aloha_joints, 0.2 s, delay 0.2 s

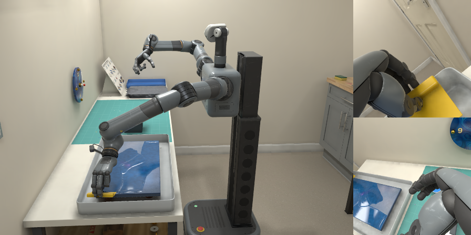R joints 106 107 -95 111 -35 59 -151, 457 -169 386, -32 72 -62, 94 17 -30, 78, tips 17 -1 123, 28 94 125, 6 94 125, -13 40 67. L joints 85 70 -116 52 -118 61 -79, 619 648 79, 6 33 -94, -13 -93 -34, 14, tips 18 -34 122, 25 -66 125, 6 -65 124, -14 -43 56. Torso joints 602. Base. Camera 396 1717 764, -6 -94 -34, -100 6 0
[1.478, 1.224, -2.029, 0.915, -2.060, 1.063, -1.371, 0.15, 0.018, -0.034, 0.122, 0.025, -0.066, 0.125, 0.006, -0.065, 0.124, -0.014, -0.043, 0.056, 1.844, 1.875, -1.660, 1.943, -0.611, 1.037, -2.643, 0.82, 0.017, -0.001, 0.123, 0.028, 0.094, 0.125, 0.006, 0.094, 0.125, -0.013, 0.040, 0.067, 0.602, 0.000, 0.000, 0.000]

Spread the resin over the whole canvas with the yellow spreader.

[1.583, 1.495, -2.110, 1.331, -2.300, 0.942, -1.290, 0.00, 0.018, -0.049, 0.117, 0.024, -0.055, 0.121, 0.006, -0.056, 0.121, -0.013, -0.043, 0.056, 1.843, 1.872, -1.660, 1.940, -0.610, 1.038, -2.644, 0.82, 0.017, 0.000, 0.124, 0.028, 0.094, 0.125, 0.006, 0.094, 0.125, -0.013, 0.040, 0.067, 0.602, 0.000, 0.000, 0.000]
